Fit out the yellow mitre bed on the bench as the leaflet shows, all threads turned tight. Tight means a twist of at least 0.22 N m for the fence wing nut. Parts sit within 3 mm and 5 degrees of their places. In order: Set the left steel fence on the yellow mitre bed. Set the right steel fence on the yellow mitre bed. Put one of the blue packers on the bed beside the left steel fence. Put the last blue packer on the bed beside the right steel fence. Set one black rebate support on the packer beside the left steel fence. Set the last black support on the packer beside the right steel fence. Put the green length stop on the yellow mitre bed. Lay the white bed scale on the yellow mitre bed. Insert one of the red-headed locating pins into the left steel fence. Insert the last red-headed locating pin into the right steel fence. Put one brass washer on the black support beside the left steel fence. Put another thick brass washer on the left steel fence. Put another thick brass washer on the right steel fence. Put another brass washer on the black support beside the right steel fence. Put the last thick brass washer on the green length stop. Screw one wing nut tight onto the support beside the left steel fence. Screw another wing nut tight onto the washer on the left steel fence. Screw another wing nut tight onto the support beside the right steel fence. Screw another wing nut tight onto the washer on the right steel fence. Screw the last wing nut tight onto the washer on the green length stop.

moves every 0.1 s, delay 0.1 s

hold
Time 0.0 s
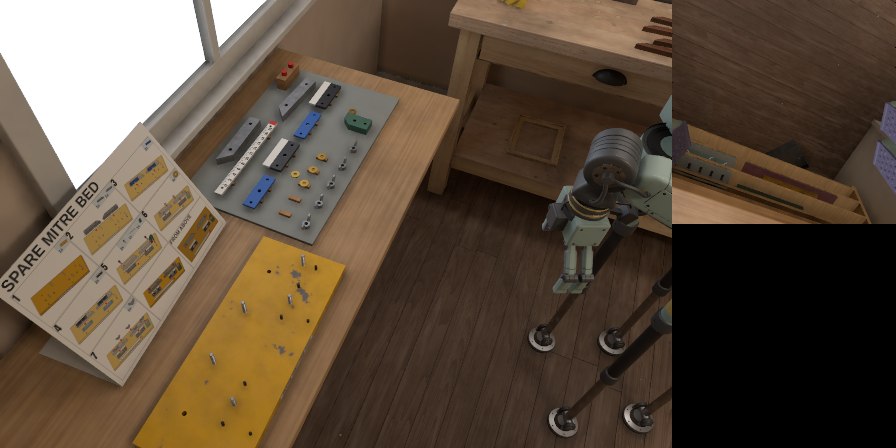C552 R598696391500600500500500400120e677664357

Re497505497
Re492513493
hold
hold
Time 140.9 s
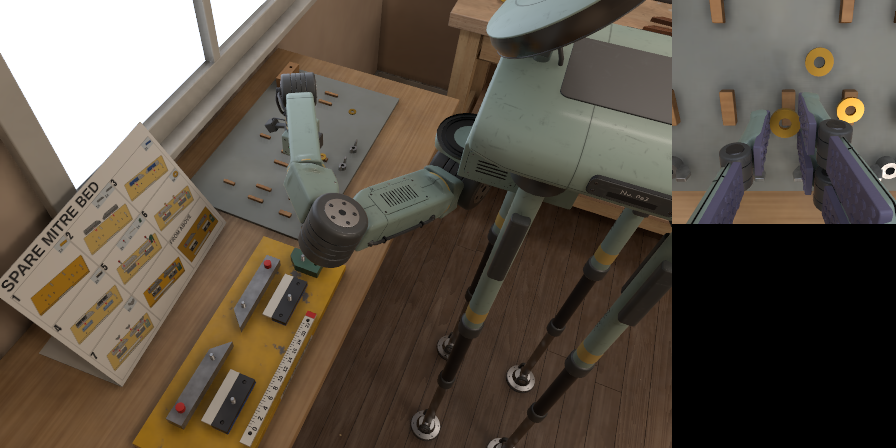C552 R482733477500600500543500590019e500673388

R490491452
R489498448
R489499447
R490500446e534516474
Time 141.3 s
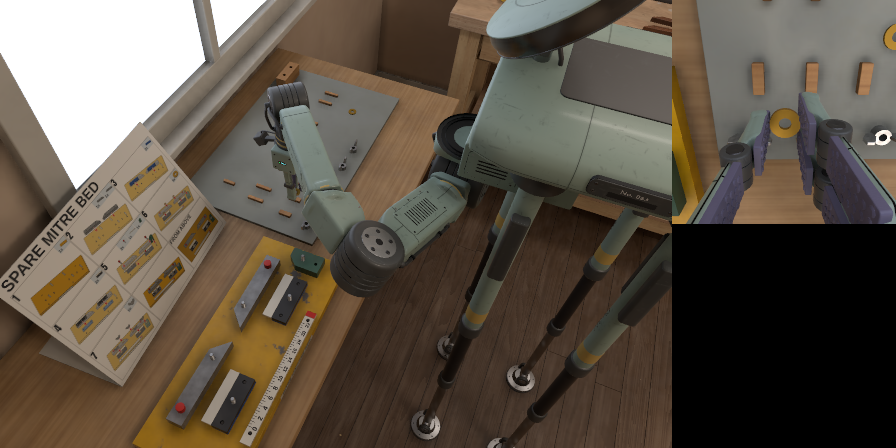C552 R478727457500600501543499590019e514676374

R490501447
R489501448
R489500446e535499485
R490500447e534492489
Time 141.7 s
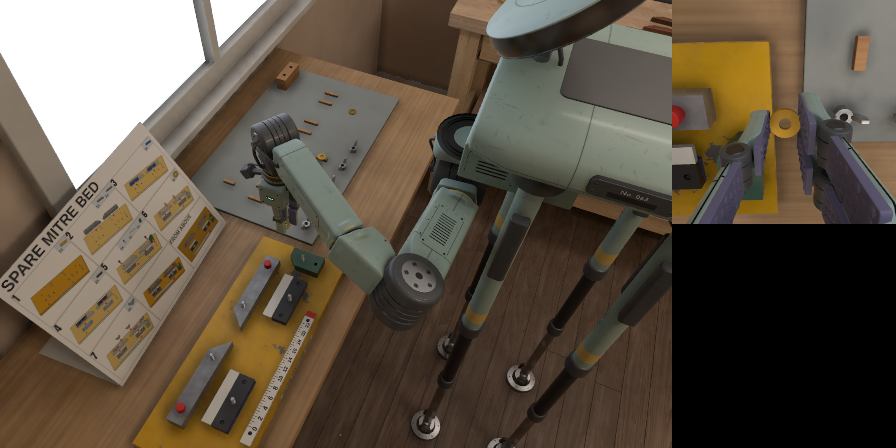C552 R473727433500600501543499590019e529682364

R490500447e529497491
R489500449
R489500448
R489500448500500501500
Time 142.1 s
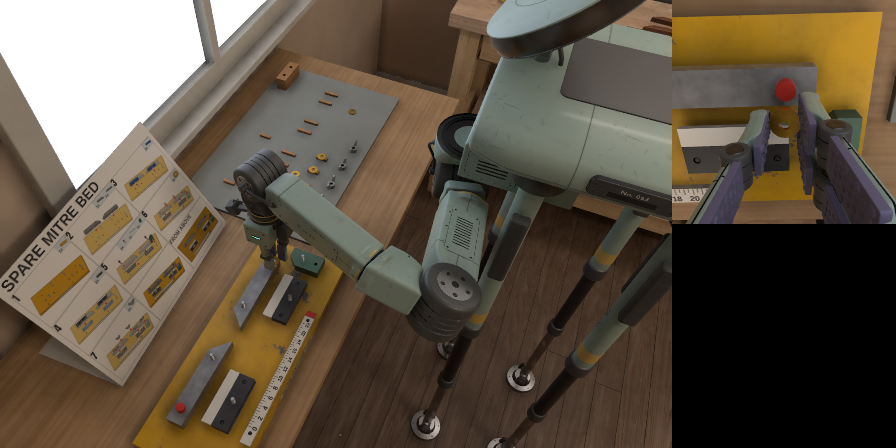C552 R469727410500600501543499590019e542682360

R490500448e518492498
R490500448e513488500
R489499447e507495500
R489500448
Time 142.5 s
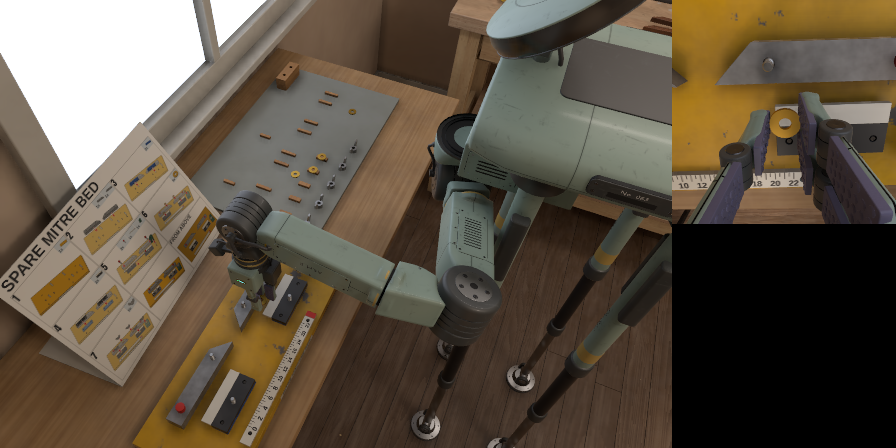C552 R464727387500600501543499590019e549680358

R489500448
R489500447
R489501449
R489502452
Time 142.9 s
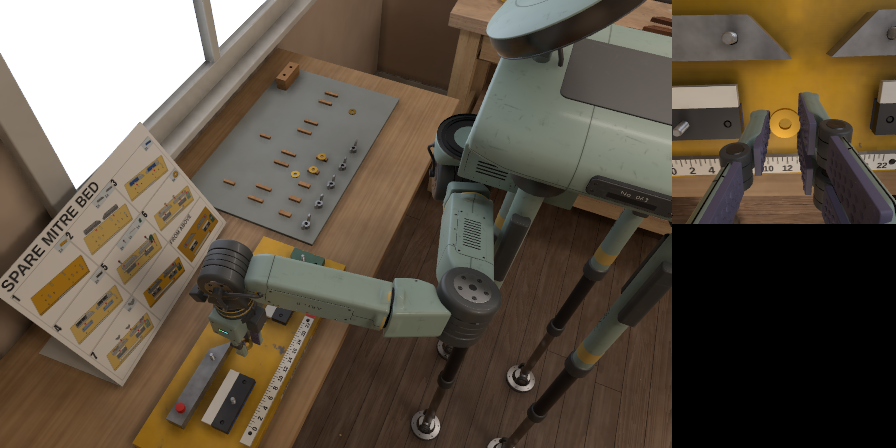C552 R459727364500600502543499590019e548682358

R490504456
R493508470
R495510482
R498507493
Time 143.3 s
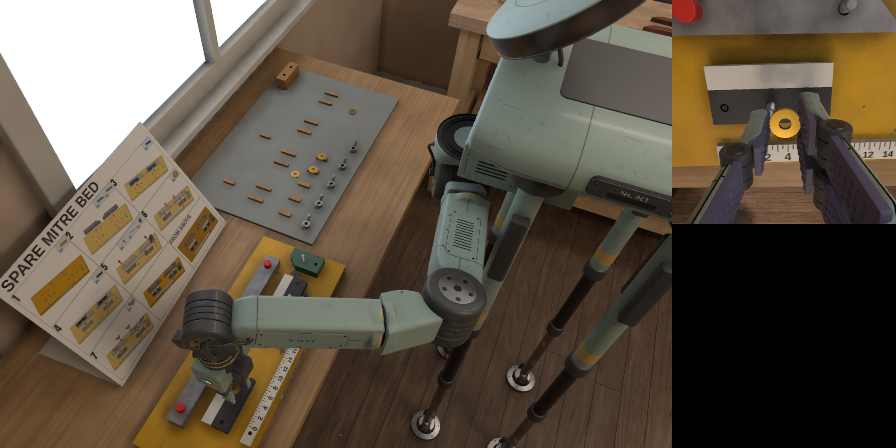C552 R456729345500600502543499590019e544683359

R499502499
hold
hold
hold
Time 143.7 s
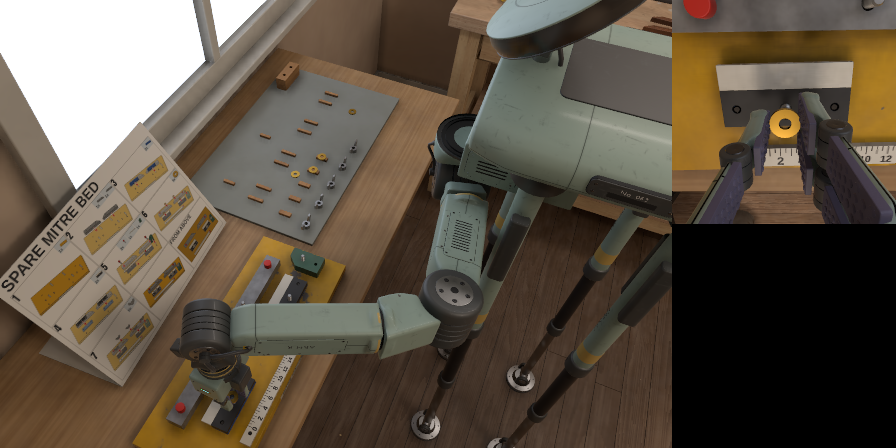C552 R455731343499600501543500590019e543684359

hold
R499503501
R499507501
R499508500
R500506500
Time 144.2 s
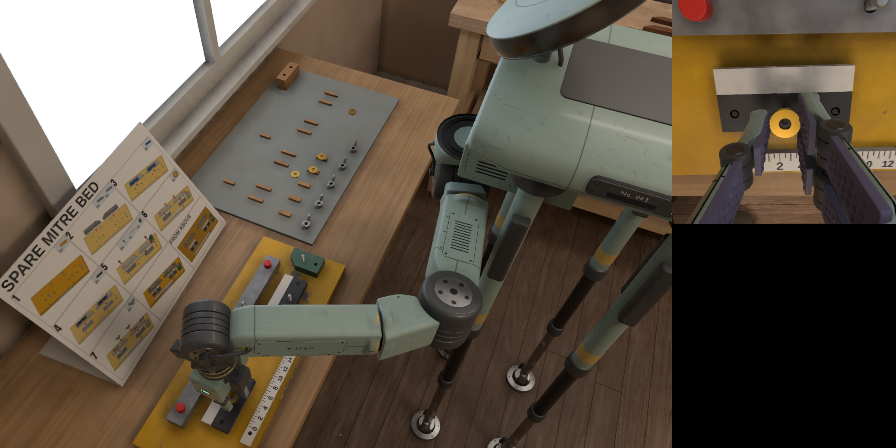C552 R455733343499600501543500590019e543685359

hold
R500502500
hold
hold
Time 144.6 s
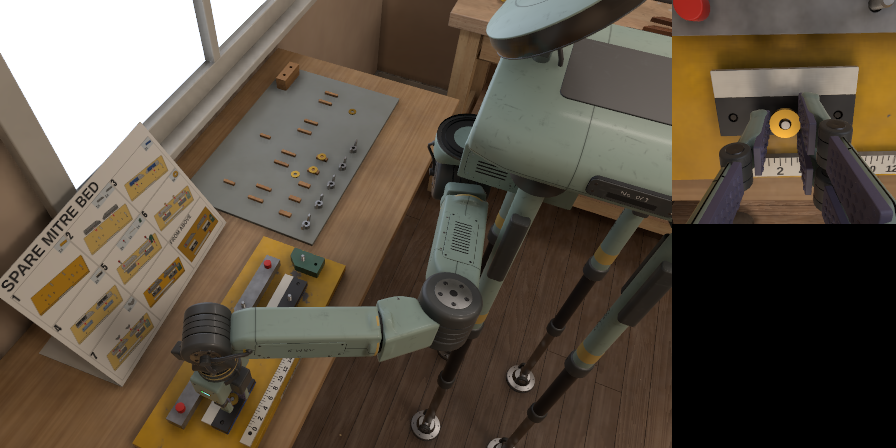C552 R455734343499600501543500590019e543686359

R500505500
R500509500
hold
hold
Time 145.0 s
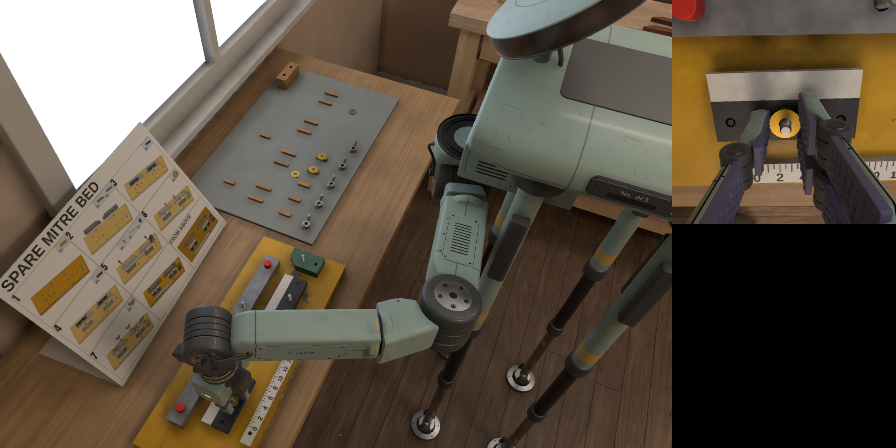C552 R455736343499600501543500590019e543687359

R500501500500500500517
hold
hold
hold
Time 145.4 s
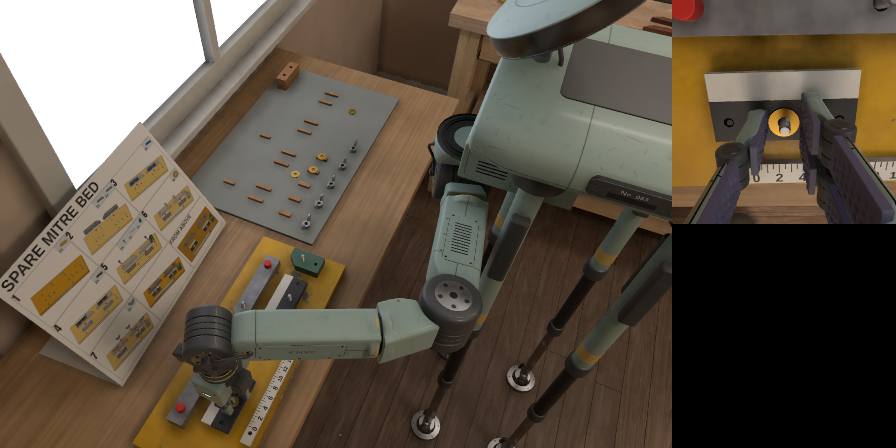C552 R455736344499600501543500590026e543687359

hold
hold
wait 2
R500491501
R501481505
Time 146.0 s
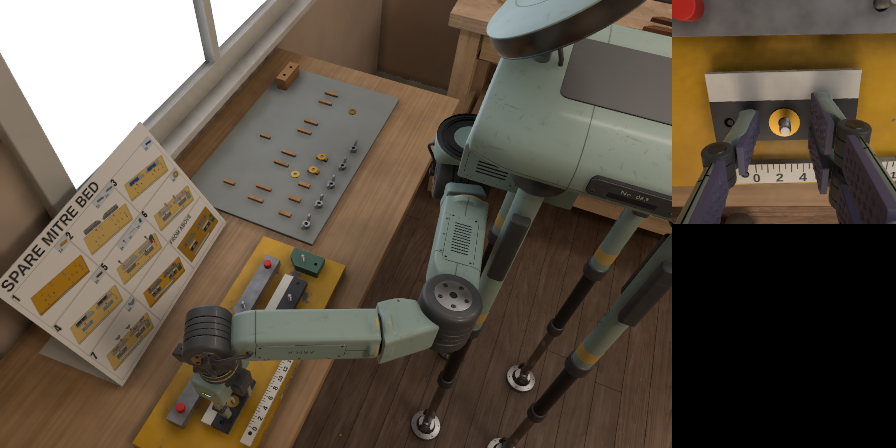C552 R455736343499600501543500590036e543687359

R503475519500499500500
R505477535
R507485547500499500500
R508494551
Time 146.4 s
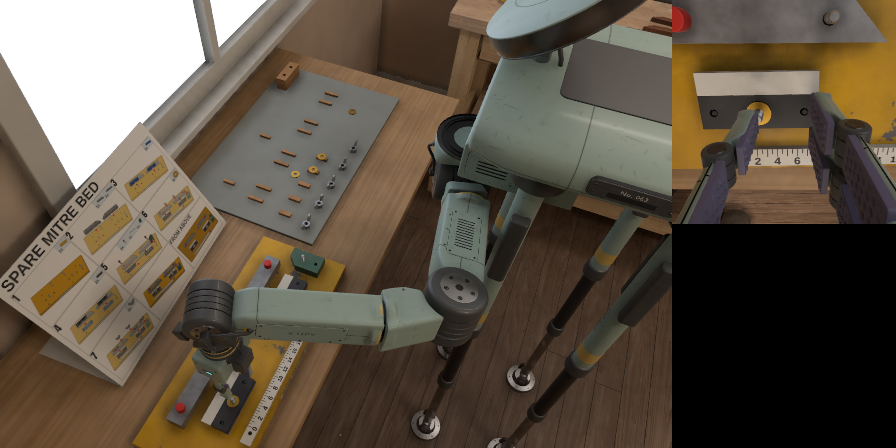C552 R456727352499600500542500591036e545682359

R508499554501498500500
R508500553
R508500553501498499500
R507500554501498499500
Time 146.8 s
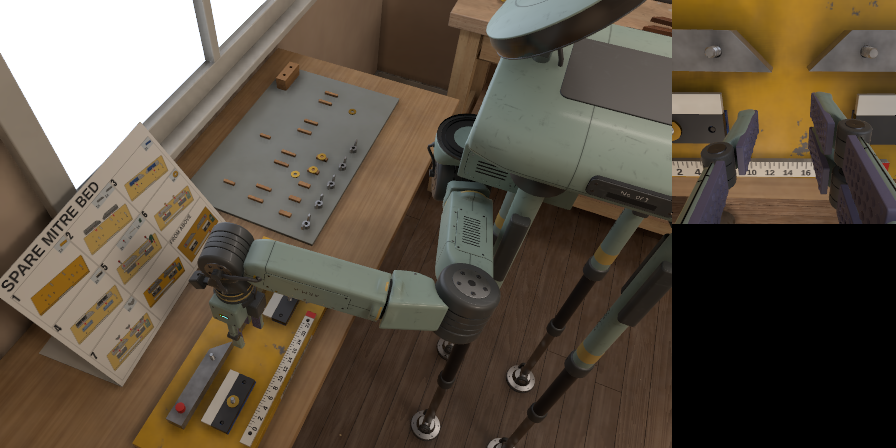C552 R460725375499600500540500592036e548679359

R507500554501498500500
R508500555500498500500
R508500555500498499500
R507501555501498499500
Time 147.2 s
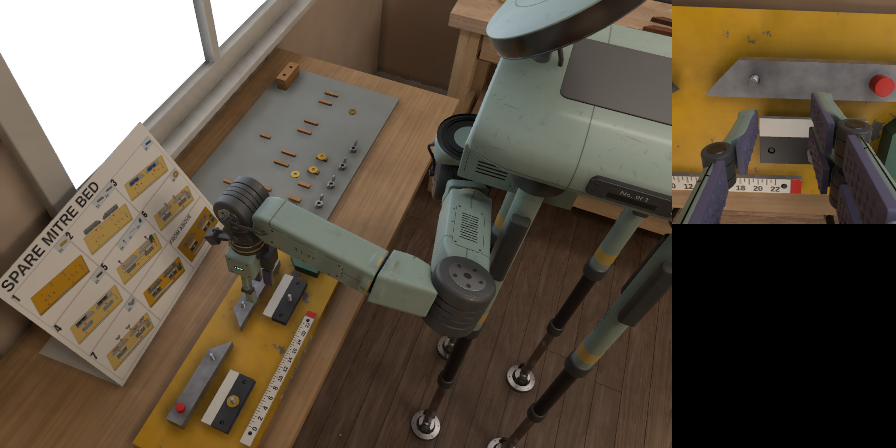C552 R463725398499600500537501593036e545676361

R508501555501498500500
R508500553501498500500
R507499553501498500500
R507500553501498500500
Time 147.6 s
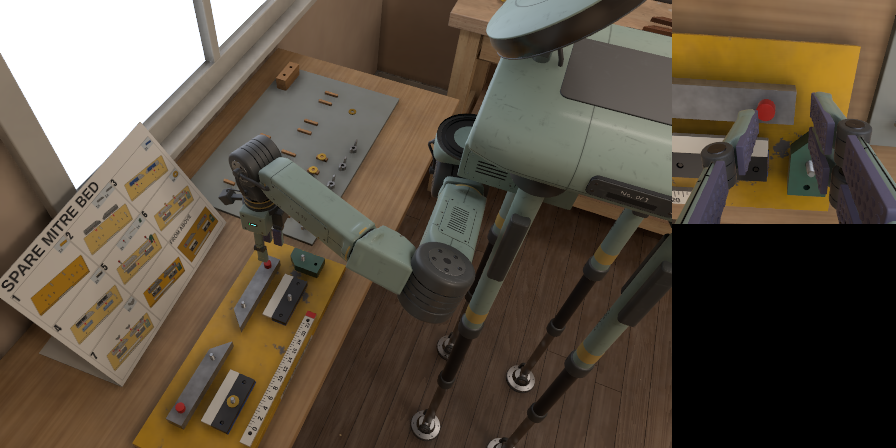C552 R467726422500600500534500594036e536672365

R508500555501498500500
R508500553500498500500e464501518
R508500554500498500500e458509520
R507501553501498499500e462502524
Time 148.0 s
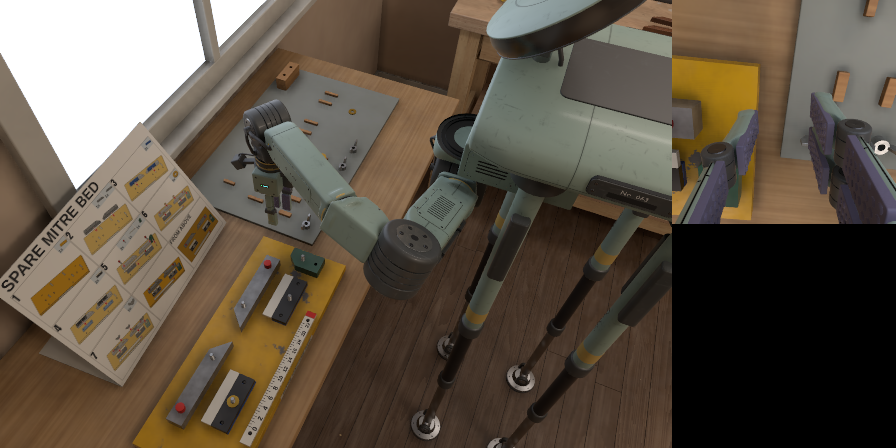C552 R470725446499600499531501595036e523669372

R507500553501498499500e464495530
R507500552500498500500e462505531
R508502552e463506533
R507505550501499500500e468502535
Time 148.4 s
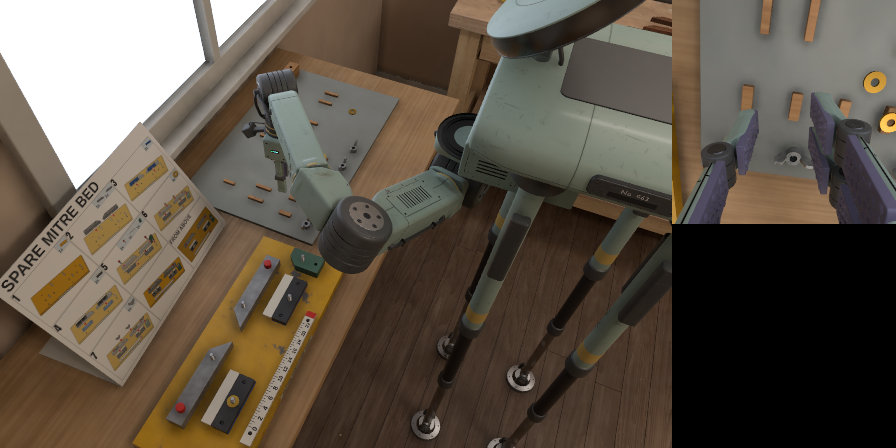C552 R474725469500600499528501596036e505669385

R506513540e476500530
R505521531
R502523517
R500520505
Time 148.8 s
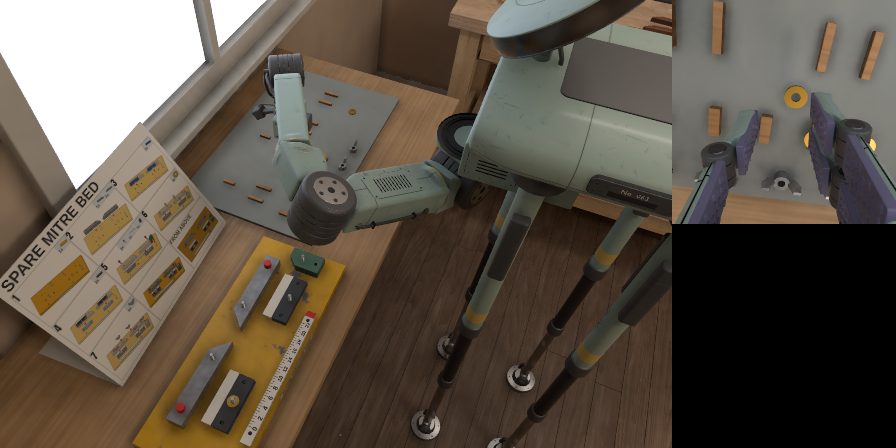C552 R476731487500600499527501596036e494670399

R500512499
hold
hold
hold
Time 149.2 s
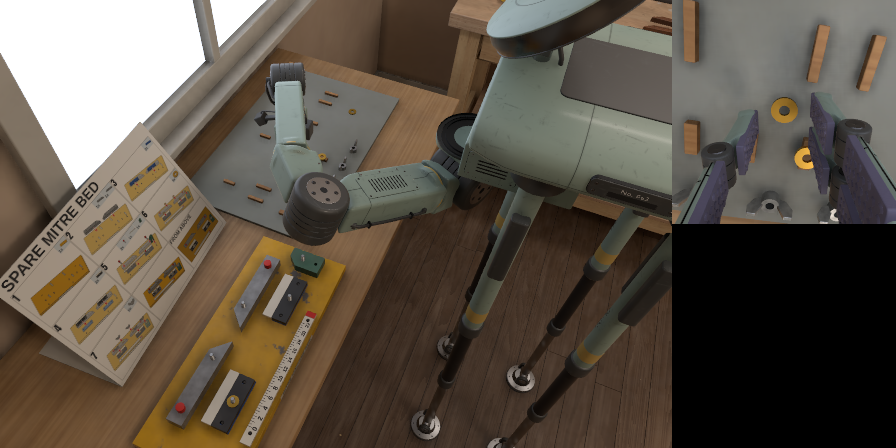C552 R477737488500600500527500596036e492672399

R500506500500499500500
R500511500
R500512500
R500510500
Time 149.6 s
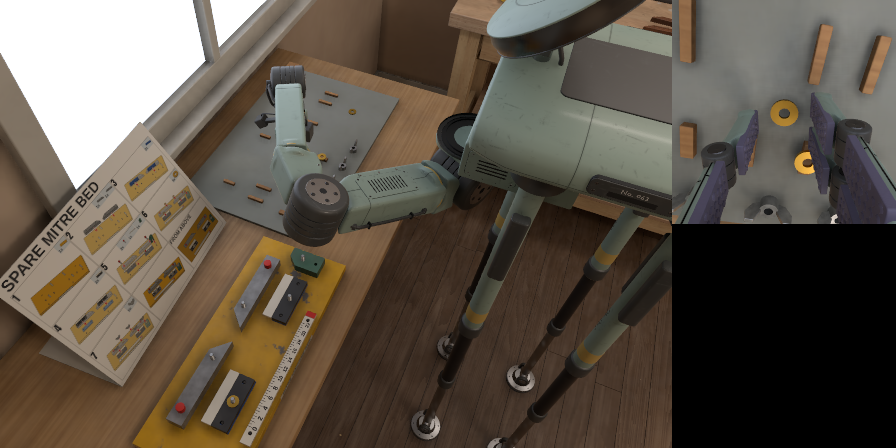C552 R477739488500600500526500597036e492673399

R500508500
R500506500
hold
R500502500
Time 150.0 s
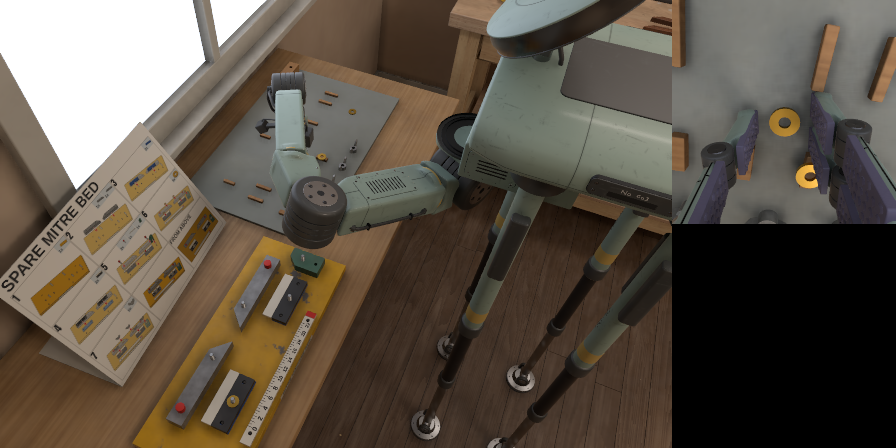C552 R477742488500600500526500597036e491675399

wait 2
R500502500500500500490
R500502500500500500490
R500502500500500500490
R500502500500500500467
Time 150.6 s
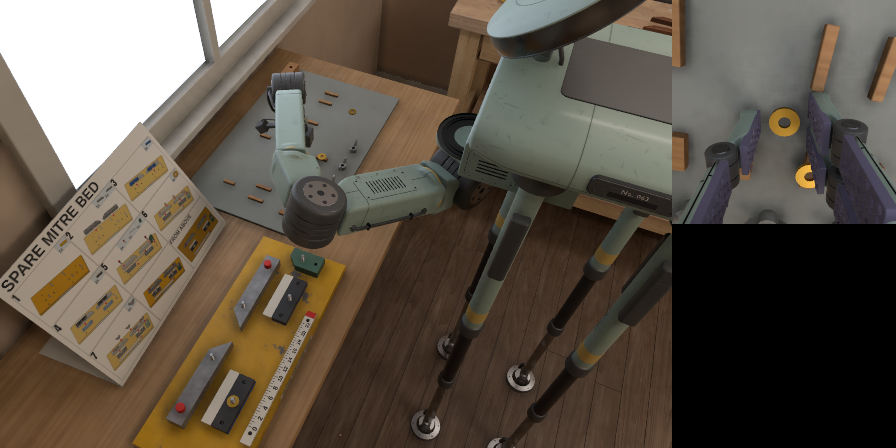C552 R477742488500600500526500597030e491675399

hold
R500502500
hold
hold
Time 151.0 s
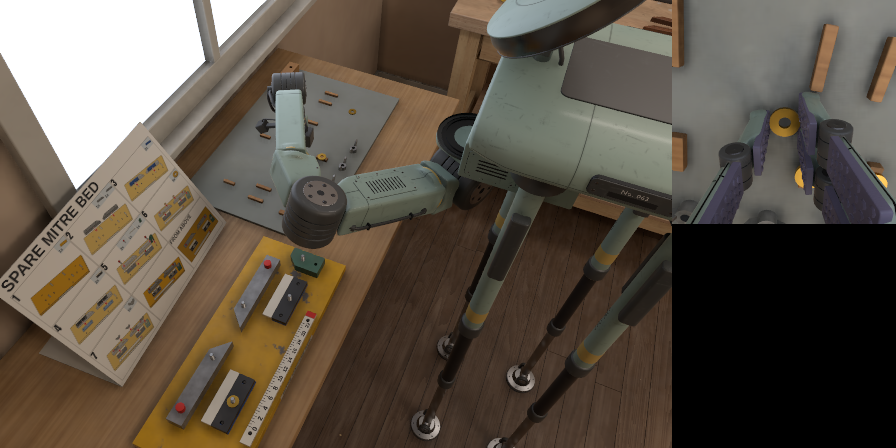C552 R477742488500600500526500597020e491675400

hold
hold
R500491500
R500478498
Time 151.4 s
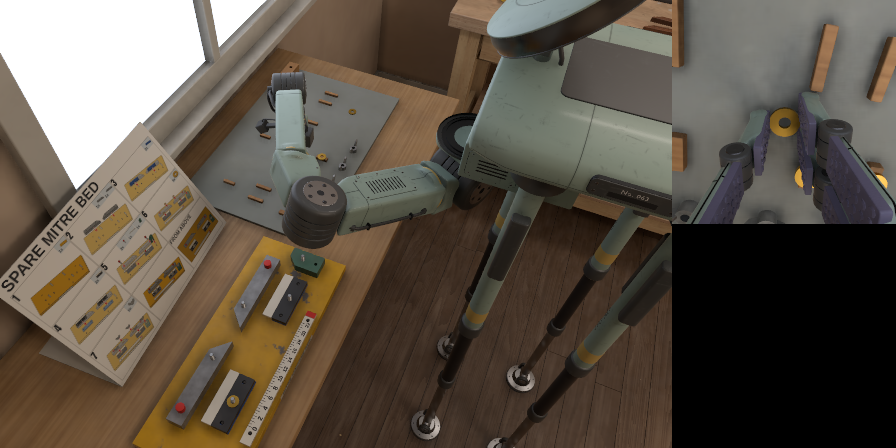C552 R477742488500600500526500597019e491675400

R498465492
R495459483
R491471467
R488485453
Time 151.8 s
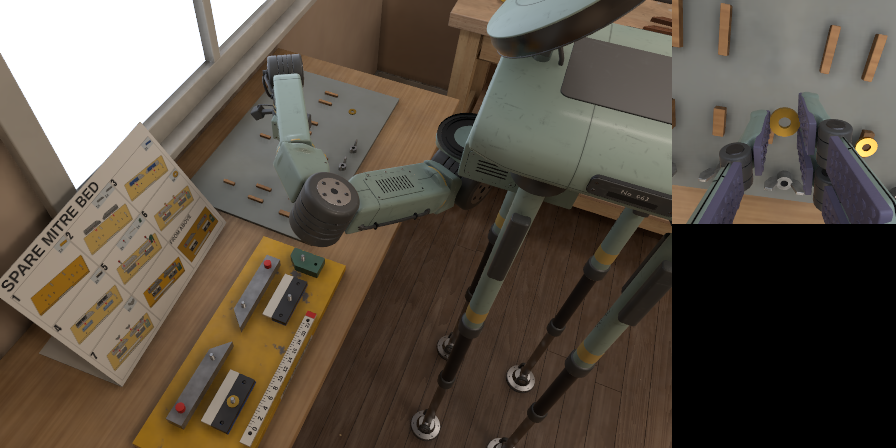C552 R475727483500600500526500596019e496669396

R486494446e528511463
R485498446e528514466
R485500445
R486500446
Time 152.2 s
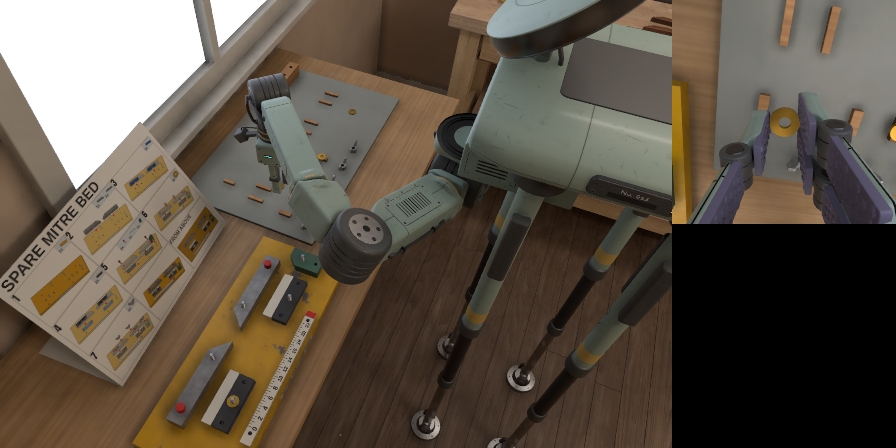C552 R469725460500600501526499597019e508673381

R486501446
R486501446
R486500446
R485500446
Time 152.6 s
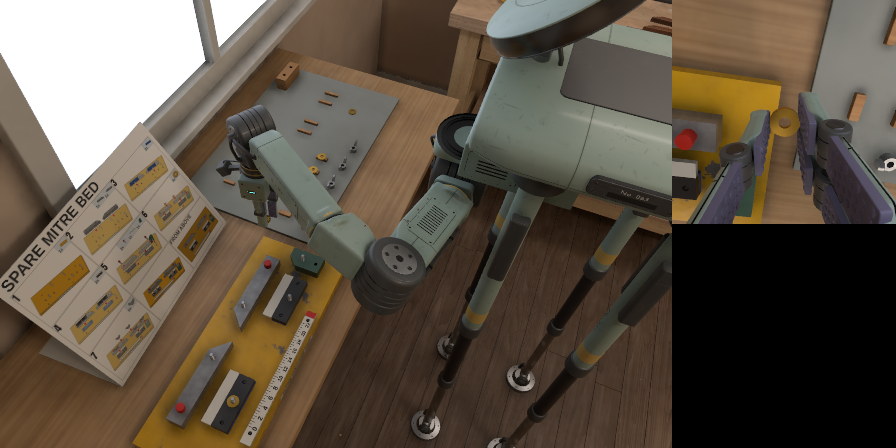C552 R463725436500600501526499597019e521678370

R485500446
R486500446e521498491
R486500447e520491494
R485500446499500501500e516495495
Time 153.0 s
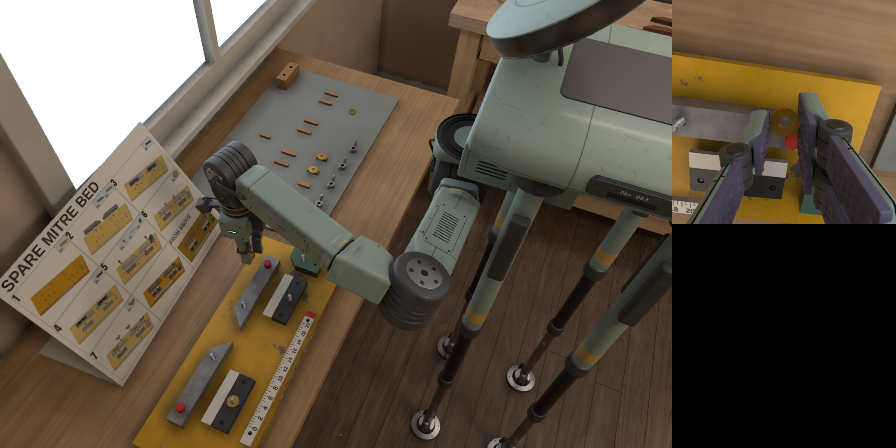C552 R456725412500600501526499597019e530680364

R485500446
R485500445
R486500447
R486500447
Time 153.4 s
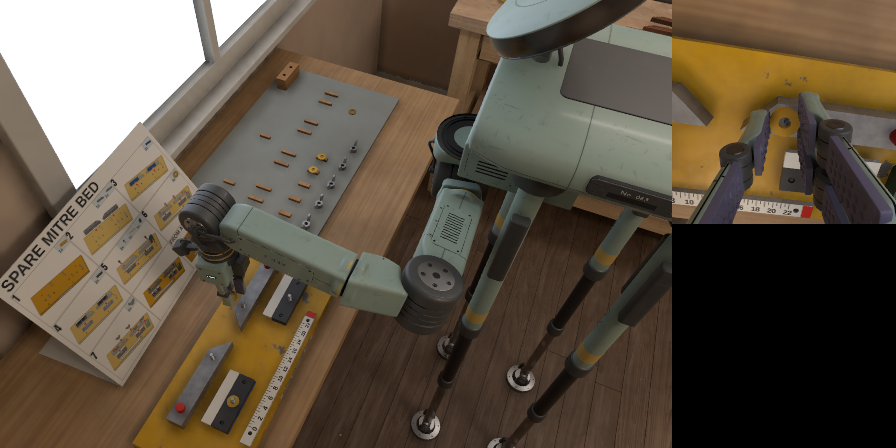C552 R450725388500600501526499597019e535679363

R486502448
R487504455
R490508467
R494510480
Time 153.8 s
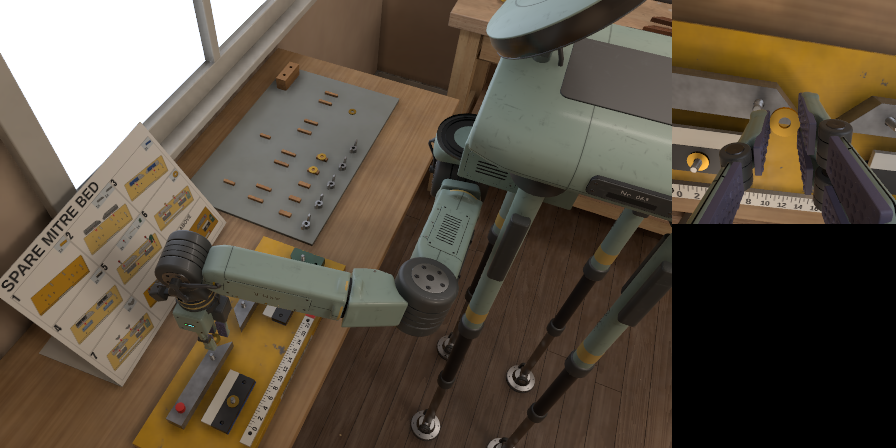C552 R444726367500600501526499597019e533681363

R497507492
hold
hold
hold
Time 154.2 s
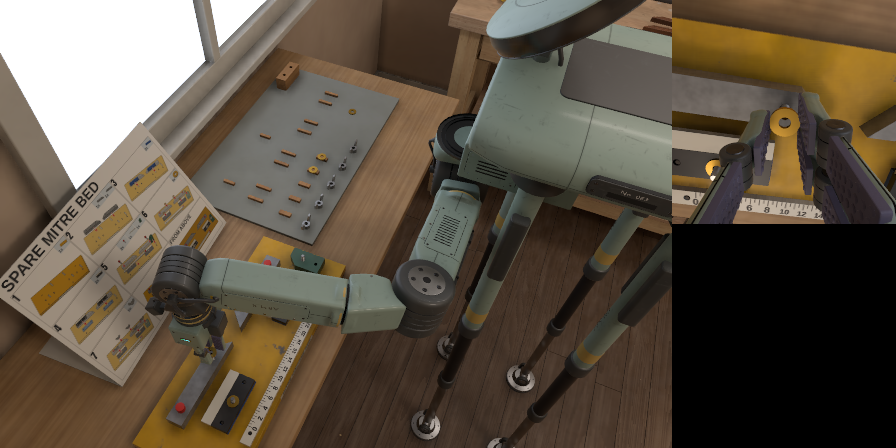C552 R443729364500600500526500596019e533683363

R499503500
R499507500
R499508500
R500506500
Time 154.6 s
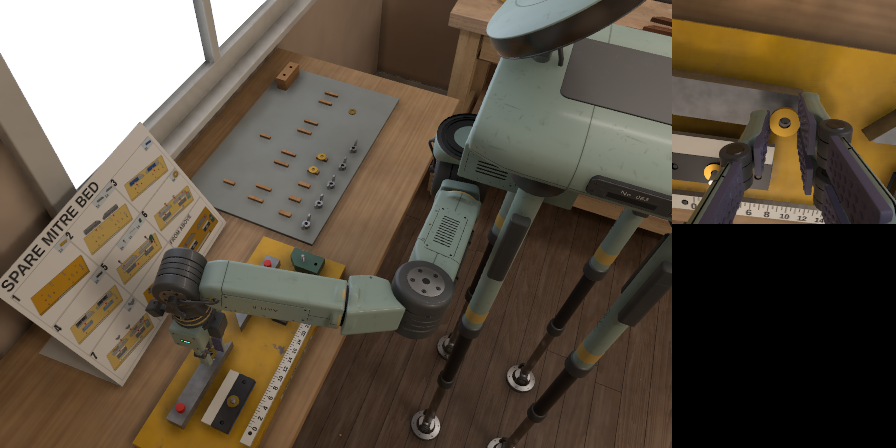C552 R443730363500600500526500597019e532683363

R500503500
hold
hold
R500505500
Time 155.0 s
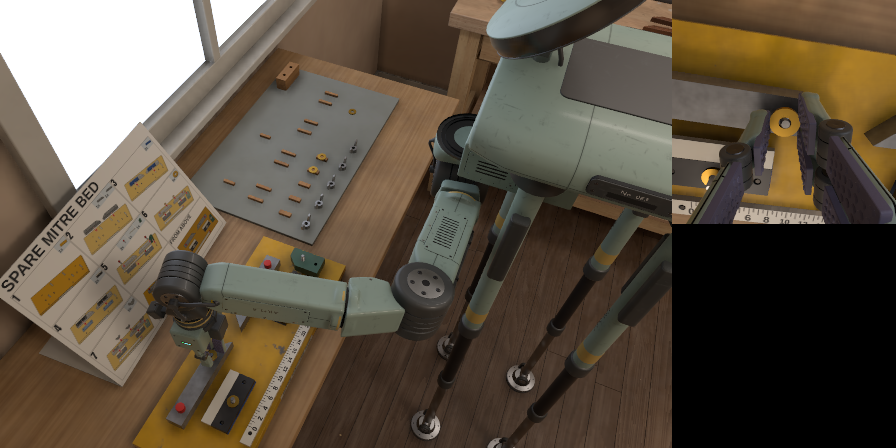C552 R443732363500600500526500597019e532684362

R500510500
R500508500
hold
hold
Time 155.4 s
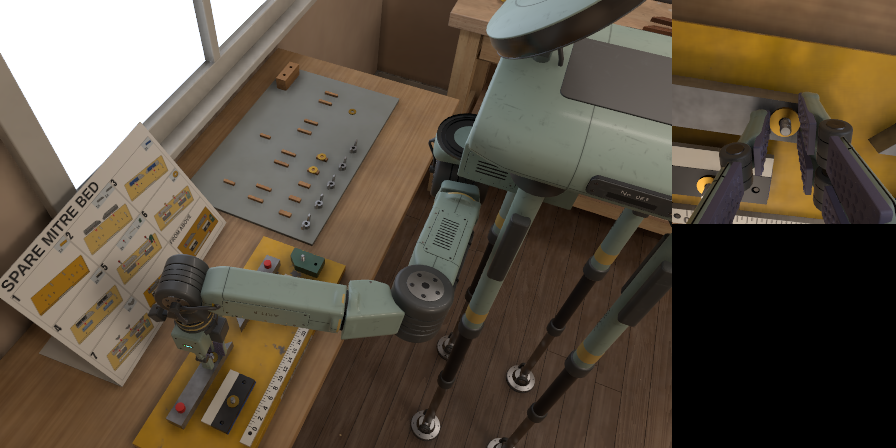C552 R443734363500600500526500597019e533685362

R500501500500500500517
hold
hold
hold
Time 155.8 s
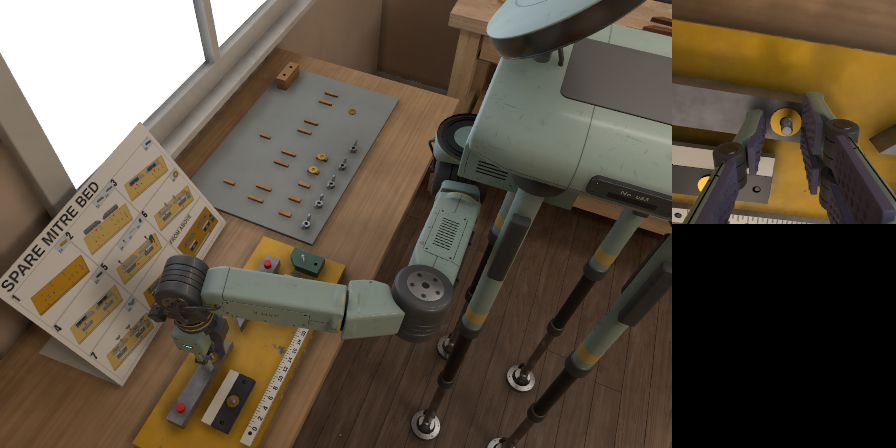C552 R443734363500600500526500597029e533685362

R500501501
hold
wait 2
R501491503
R502481507
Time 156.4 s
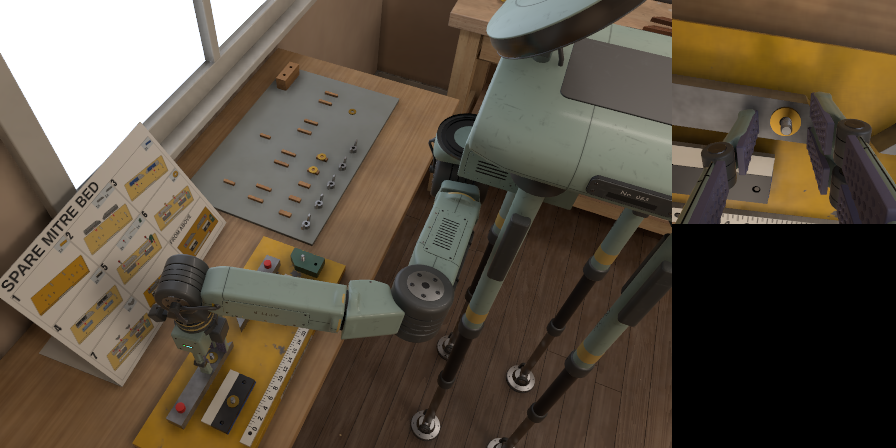C552 R443734363500600500526500597036e533685362

R507477520
R512481535500501500500
R516489545500502500500
R517495549500502500500
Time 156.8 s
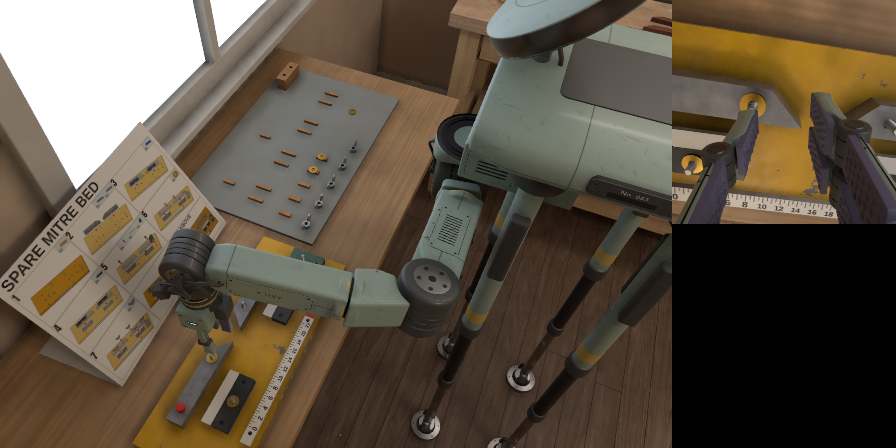C552 R446726372499600500527500596036e535681362

R517499550
R517500550501502499500
R518500552
R518500552501502500500
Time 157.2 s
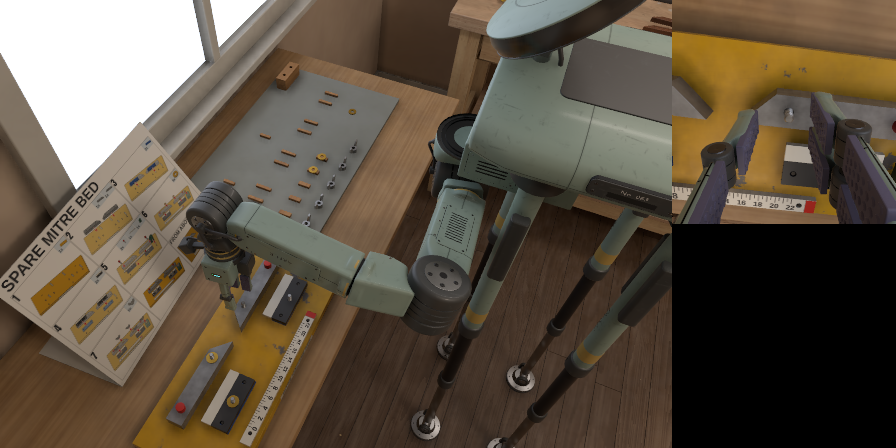C552 R454725394499600499530501596036e537678362

R517500551501503500500
R517500551501503499500
R517500551501502499500
R517500552501502500500
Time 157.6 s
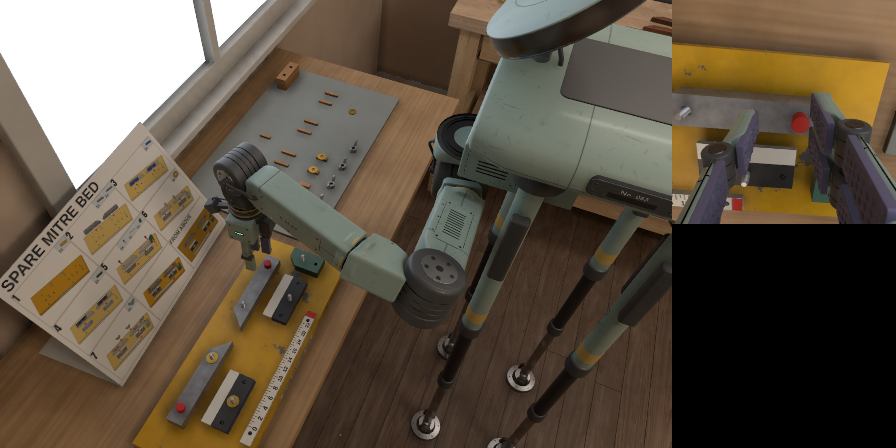C552 R461725416499600500533501594036e534676364

R518500551500503500500e480495510
R518500551
R517500550501502499500
R517500550501503499500
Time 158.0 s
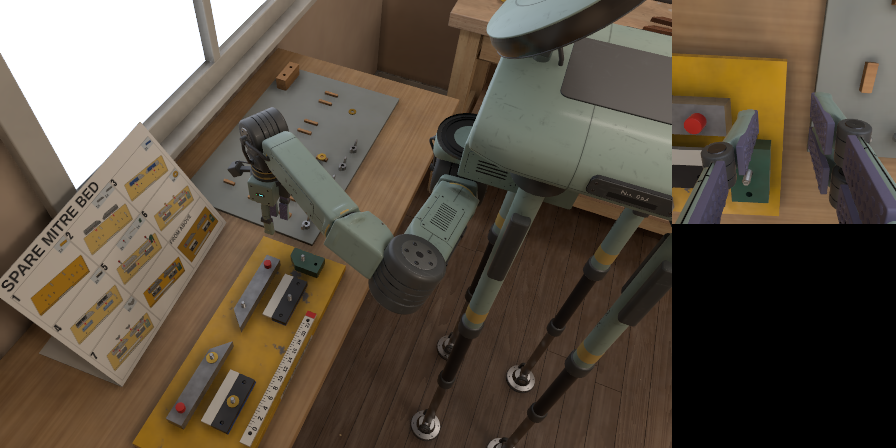C552 R469725439499600499536501593036e526672369

R517500550
R517500551501502500500
R518500551501502500500e464505526
R518501551501502500500e462508530
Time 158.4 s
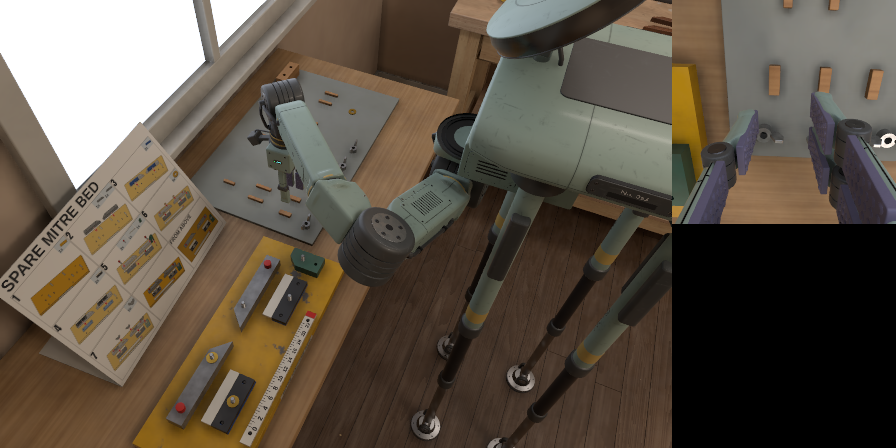C552 R477725460500600499539501592036e514667378

R516502549501502500500e467498534
R516504547e468501535
R514512539501501500500e469515531
R510520529e476517524
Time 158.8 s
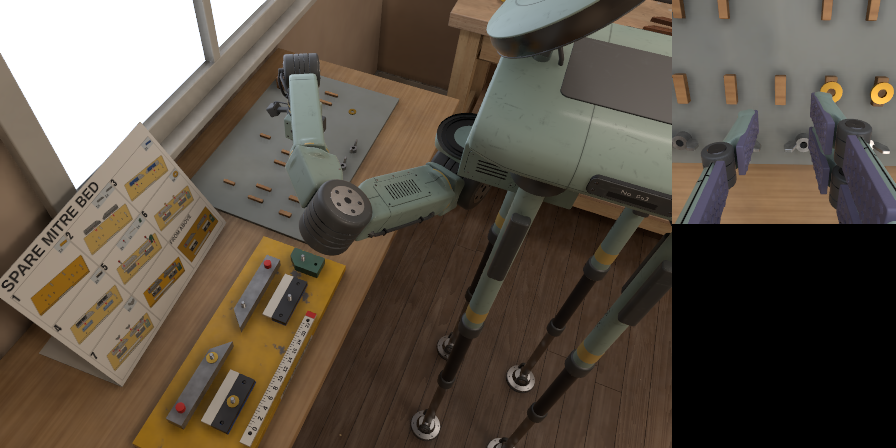C552 R485725482499600499542501591036e498668393

R506522517e486512514
R502519505e495508505
R500512500e499505499
Re501500499
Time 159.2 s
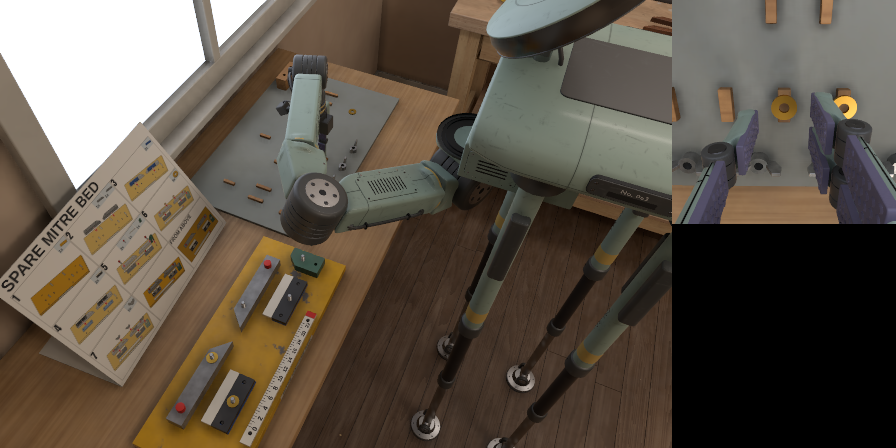C552 R488734490500600500542500591036e491674400

hold
hold
R500507500
R500513500500501499500
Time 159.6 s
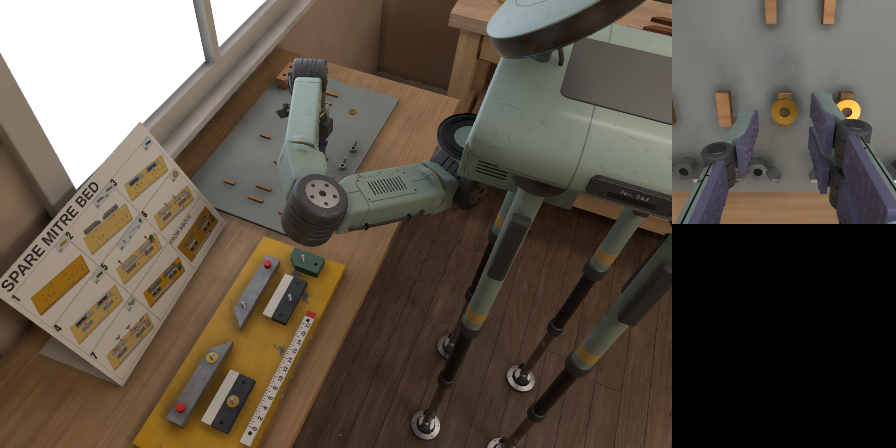C552 R488735490500600500542500591036e491674400

R500513500
R500510500
R501506500
hold
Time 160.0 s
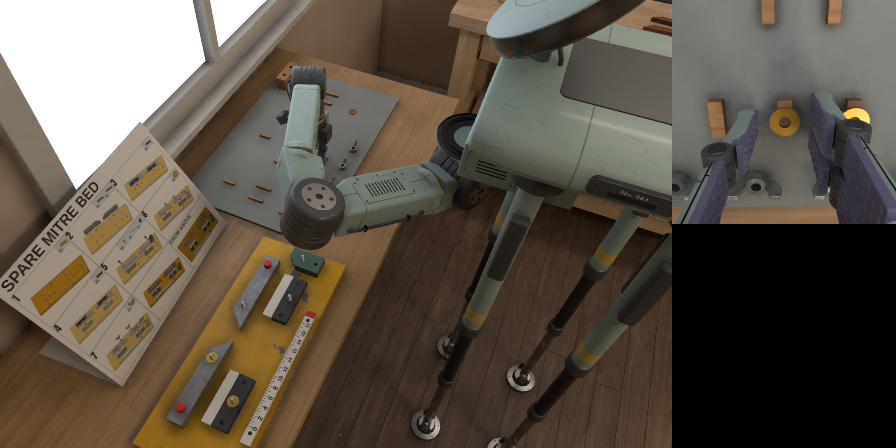C552 R488740490501600500543500590036e490676400

hold
hold
R500500500500500500464
hold
hold
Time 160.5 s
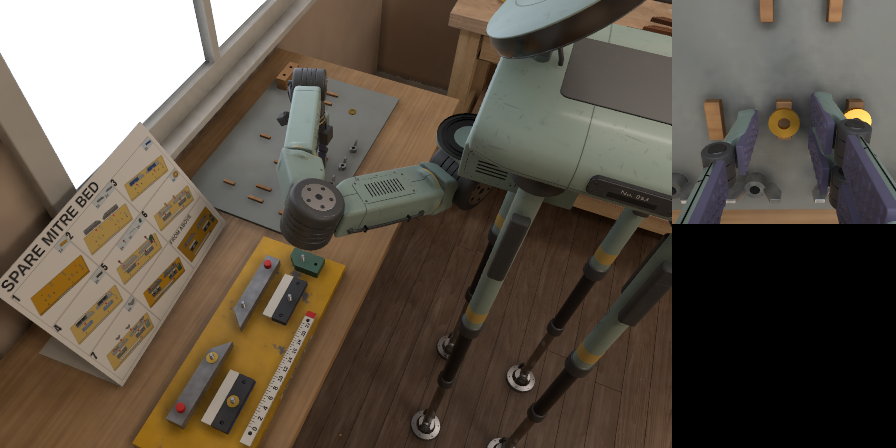C552 R488741490501600500543500590035e490677400

hold
hold
hold
hold
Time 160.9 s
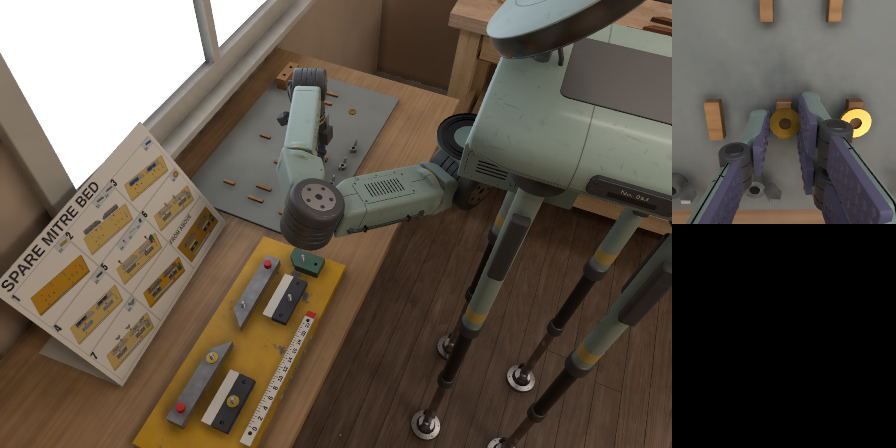C552 R488741490501600500543500590020e490677400

hold
hold
hold
R500489500
R499477498
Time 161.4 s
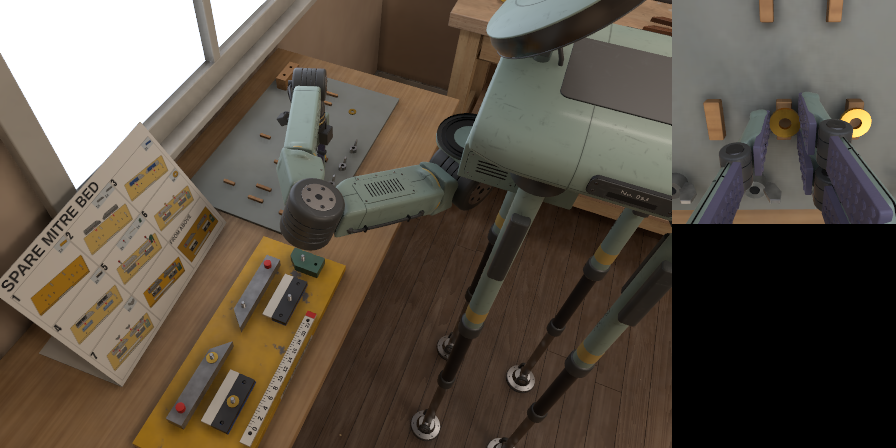C552 R488741490501600500543500590019e490677400

R496469488
R492466477
R488476464
R485488453e527509463
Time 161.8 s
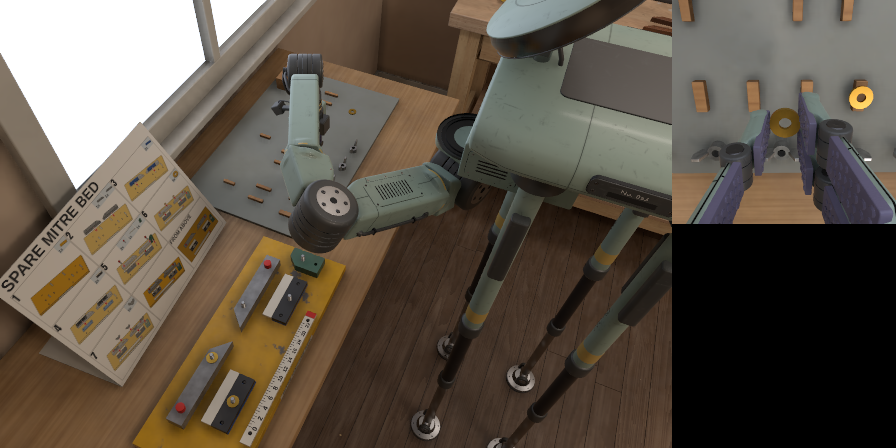C552 R485727483500600501543499590019e495672395

R483496448e529515462
R483500447e531515465
R483501447e532514468
R483500448e532510473
